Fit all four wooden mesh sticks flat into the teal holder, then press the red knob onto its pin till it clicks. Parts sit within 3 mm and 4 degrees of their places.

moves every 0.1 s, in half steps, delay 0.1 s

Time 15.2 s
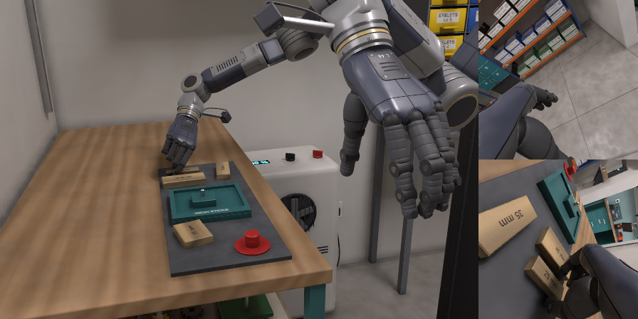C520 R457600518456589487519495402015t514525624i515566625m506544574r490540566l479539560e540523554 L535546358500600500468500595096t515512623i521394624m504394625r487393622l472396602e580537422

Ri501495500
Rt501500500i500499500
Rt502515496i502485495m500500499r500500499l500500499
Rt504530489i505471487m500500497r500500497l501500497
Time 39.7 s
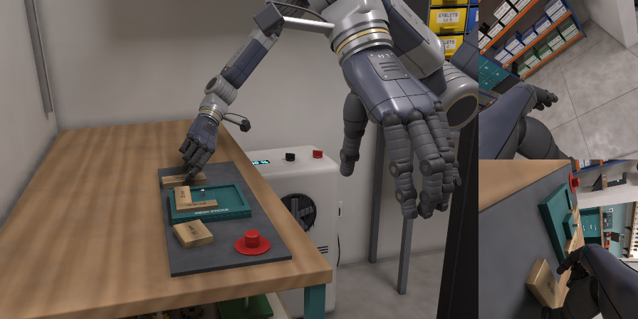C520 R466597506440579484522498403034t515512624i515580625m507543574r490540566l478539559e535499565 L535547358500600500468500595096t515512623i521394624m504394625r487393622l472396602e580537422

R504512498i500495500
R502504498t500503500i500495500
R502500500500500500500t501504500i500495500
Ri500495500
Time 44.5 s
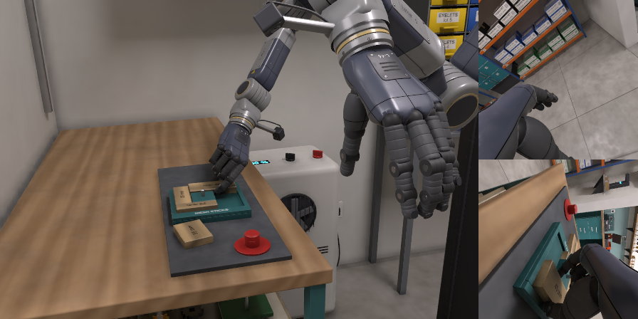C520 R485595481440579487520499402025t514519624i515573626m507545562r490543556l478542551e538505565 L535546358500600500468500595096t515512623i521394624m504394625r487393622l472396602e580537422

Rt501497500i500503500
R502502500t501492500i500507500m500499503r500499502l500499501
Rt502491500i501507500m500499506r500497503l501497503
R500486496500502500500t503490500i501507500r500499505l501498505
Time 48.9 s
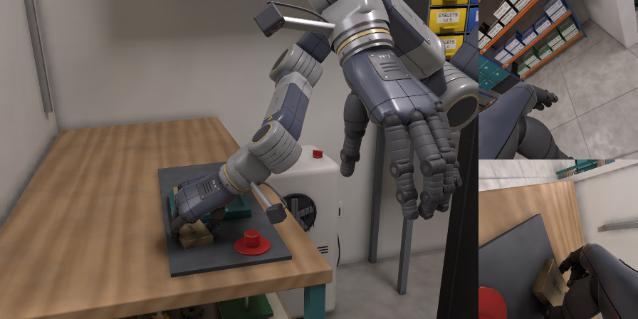C520 R475600436474582552408496460031t515515624i515578625m506544572r490540564l479540558e532536494 L535547357500600500468500595096t515512623i521394624m504394625r487393622l472396602e580537422

R502484502i507458485m500500497r500500497l500500498
R502458502m500500497l500500498
R509440516500504500500m500500497r500500497l500500498
R522436543500512500500e496504538
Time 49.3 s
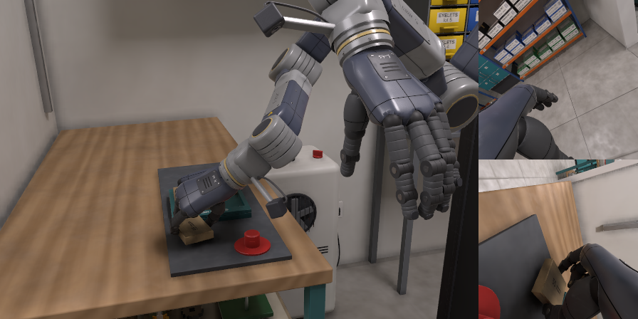C520 R476596436474582551409496460030t515516624i517578626m507544569r490540561l479540555e531535495 L535547357500600500468500595096t515512623i521394624m504394625r487393622l472396602e580537422

R536450568500516500500m500500497r500501497l500501498
R545470586502518500500
R549490591502520500500t506542485m500500497l500501498
R549502589502518500500m500501498r499501499l500501498
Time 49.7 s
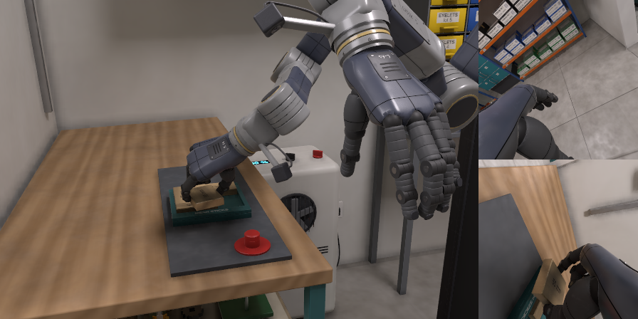C520 R482585449480582554405496469030t514516624i518578626m507544565r490541558l478541553e534539507 L535547357500600500468500595096t515512623i521394624m504394625r487393622l472396602e580537422

R542510578502514500500e547524550
R531516556502510500500
R518514533502506500500t507542485m500500499r500501499
R509508514
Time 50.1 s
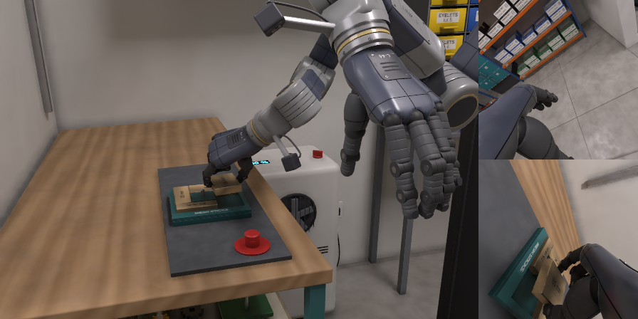C520 R491587466485582556402496480030t514517624i518578626m507545563r490541557l478542551e545545519 L535546358500600500468500595096t515512623i521394624m504394625r487393622l472396602e580537422

hold
hold
hold
R504500500500502500500
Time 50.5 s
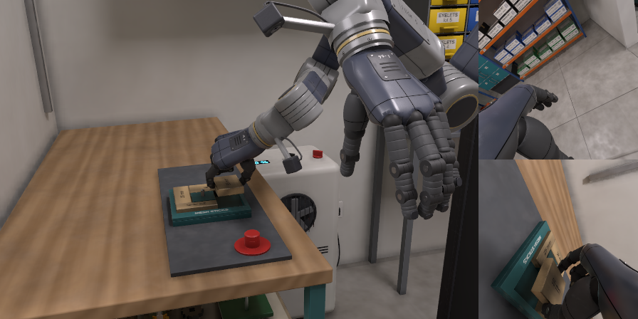C520 R492588467486582556402497481030t516516624i518578626m507545562r490542556l478542551e547545520 L535547357500600500468500595096t515512623i521394624m504394625r487393622l472396602e580537422

R504504500502504502500
R504510502502504502500
R504510500
R504510500500502500500
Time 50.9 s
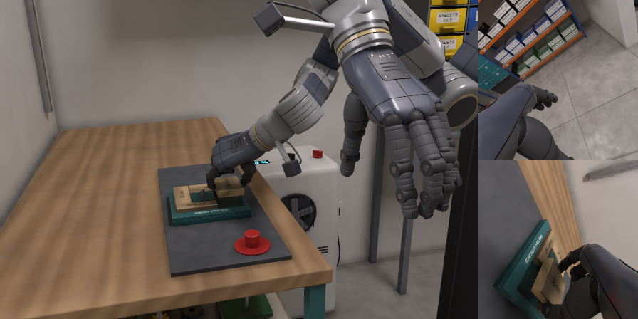C520 R492589467487581557402496483030t516516624i518578626m507545562r490542556l478542551e547546519 L535547358500600500468500595096t515512623i521394624m504394625r487393622l472396602e580537422

R502510500500502502500
R502510502
R502510502
R502510500502500502500
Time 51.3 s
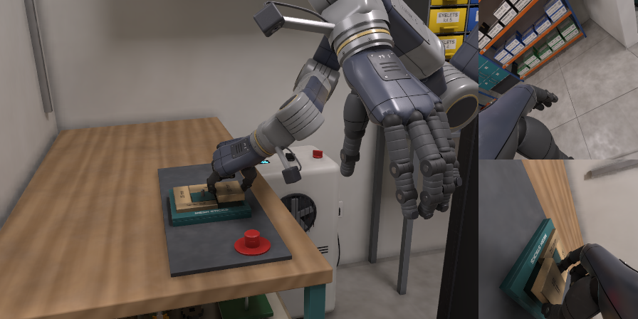C520 R492592467487581558401495484030t516516624i518578626m507545562r490542556l478542551e547546518 L535547358500600500468500595096t515512623i521394624m504394625r487393622l472396602e580537422

R502508500
R500504502502500504500
R500506504504500506500
R502506502506500508500
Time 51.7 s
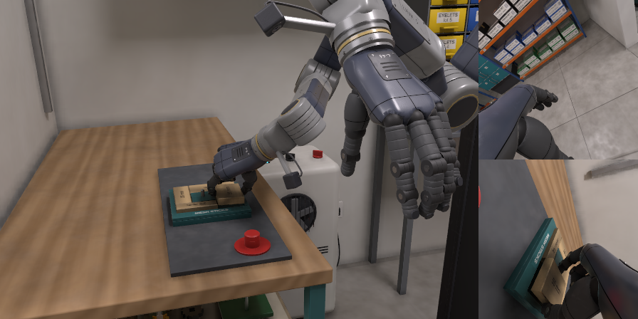C520 R492593468485580559402493484030t517516624i517578626m507545562r490542556l478542551e547546517 L535546357500600500468500595096t515512623i521394624m504394625r487393622l472396602e580537422

R504506500506500508500
R504506500506500506500
R504504500504500504500
hold
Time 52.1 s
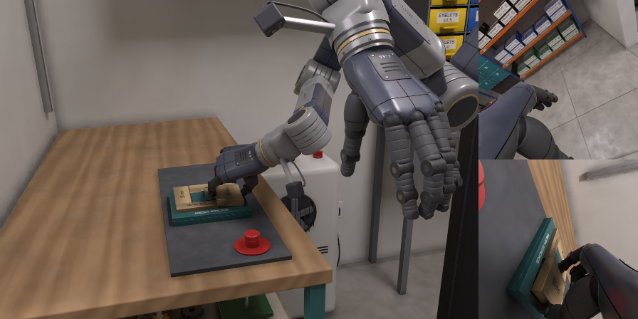C520 R492594467480576562402488483030t517516624i517579626m507545562r490542556l478542551e547546516 L535547357500600500468500595096t515512623i521394624m504394625r487393622l472396602e580537422

hold
hold
R502498502500498494500
R502496502497498490500
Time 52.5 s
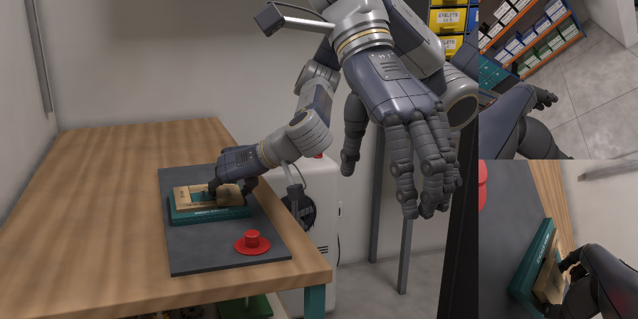C520 R492594467480575563402488483030t517517624i517579626m507545562r490542556l478542551e547546516 L535547357500600500468500595096t515512623i521394624m504394625r487393622l472396602e580537422

R500492500497498488500
R502488500497498486500
R502490500497500490500
R502498500500500496500
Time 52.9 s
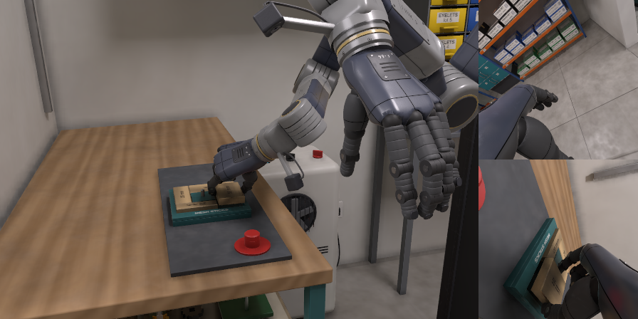C520 R492592467486578561402496482030t517517624i517579626m507545562r490542556l478542551e547546517 L535547358500600500468500595096t515512623i521394624m504394625r487393622l472396602e580537422

R502506500502500500500
R500508502502500504500
R498506504502500506500
R500506504504500508500
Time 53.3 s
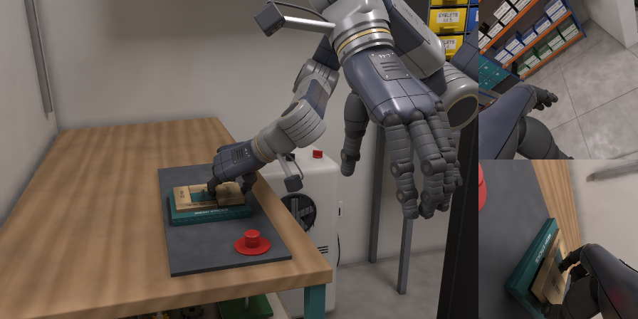C520 R492593467485577562402495482030t517516624i517578626m507545562r490542556l478542551e546546516 L535546357500600500468500595096t515512623i521394624m504394625r487393622l472396602e580537422

R502506502506500508500
R504506500506500508500
R504506500506500508500
hold
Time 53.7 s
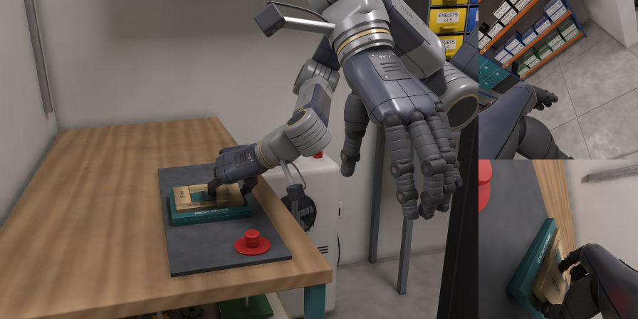C520 R492594467480573565402490481030t517516624i517579626m507545562r490542556l478542551e546546515 L535547357500600500468500595096t515512623i521394624m504394625r487393622l472396602e580537422

hold
Rt505541486i504459485r500501500
R502504502t502521496i501479496
R502506502t499500500i501500500r500499500
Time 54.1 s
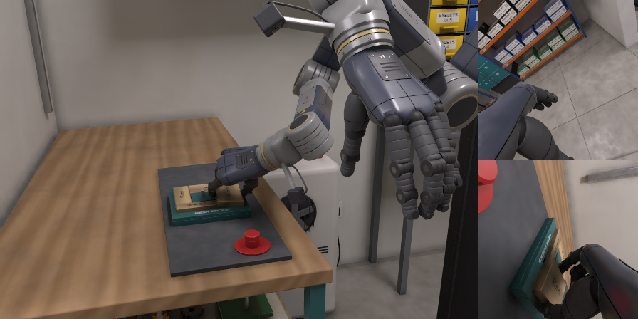C520 R492594467479572566402489481030t517516624i514578625m507545562r490543556l478542551e546546514 L535547357500600500468500595096t515512623i521394624m504394625r487393622l472396602e580537422

Rt500499500i502502500r500499500
Rt501497500i502503501
R502498502t501497500i502503501
R502492502t501489499i502508500m500499503r500499502l500499502
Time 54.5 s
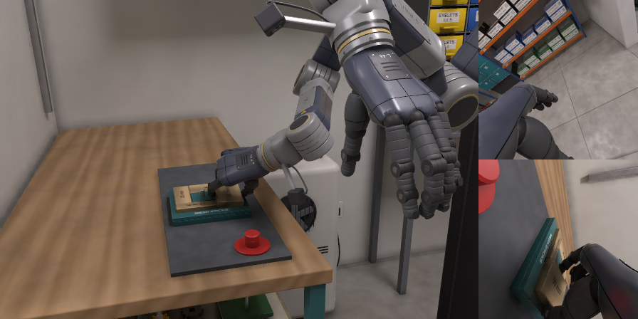C520 R492594467479572566402489481034t516514624i515582626m507545562r490542556l478542551e546546514 L535546357500600500468500595096t515512623i521394624m504394625r487393622l472396602e580537422

R502484502t500490499i501511499m500499506r500499504l500499503e492494502
R502478502t499494500i499507499m500500507l501498506
R502484502t498500501i498500500m500500506r500499506l500499503
Ri499496500m500500506
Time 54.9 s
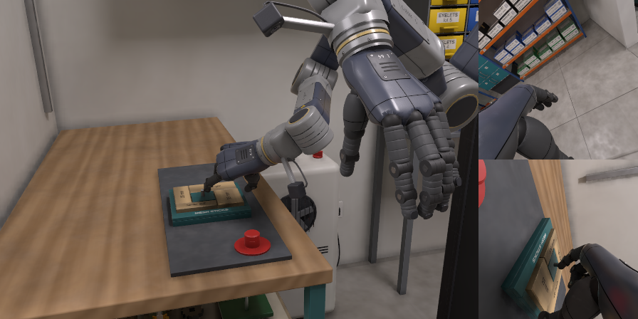C520 R492591468479573566402489481048t516504624i516591625m507544569r490541560l478540555e545545515 L535547357500600500468500595096t515512623i521394624m504394625r487393622l472396602e580537422

Rt499502500r500500504l500500502
Ri500498500r500500502
R502496498500496500500t500502500i500496500m500500501r500500502l501499504
R509482481500480498500t500510500i500494500
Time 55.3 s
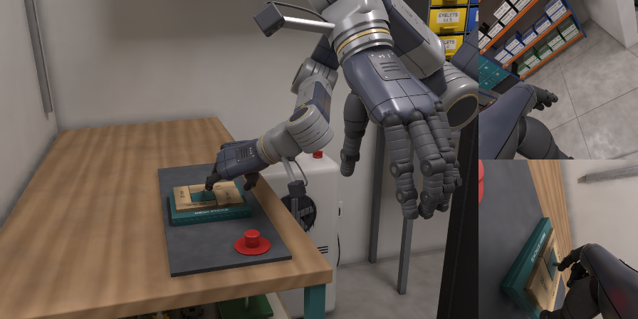C520 R492591468479573566402489481044t515507624i515587625m507544574r490540565l478540557e545545515 L535547357500600500468500595096t515512623i521394624m504394625r487393622l472396602e580537422

R516468463500464496500
R521472445498454494500t500503500i500495500
R525484435498448494500t500502500i500495500e483490515
R524492429500446494500
